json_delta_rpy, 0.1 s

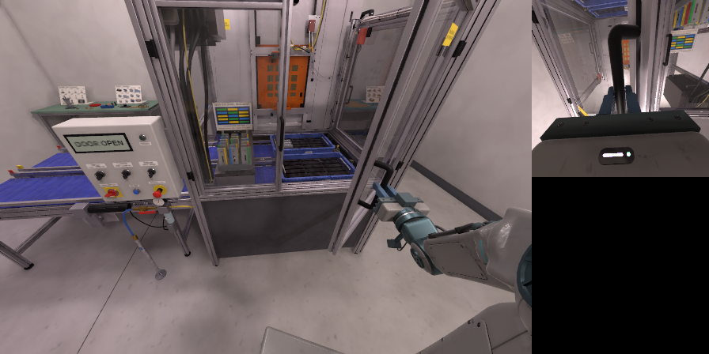R 523 -51 1270, 96 28 1, -28 96 0, 18. Base. Head 16 35. Camera 9 174 1615, 78 23 -58, 28 -96 0

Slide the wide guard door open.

{"arm": {"position": {"x": -9.6, "y": -22.0, "z": -0.6}, "rotation": {"roll": 0.0, "pitch": -0.2, "yaw": -1.1}, "grip": 0.00}}
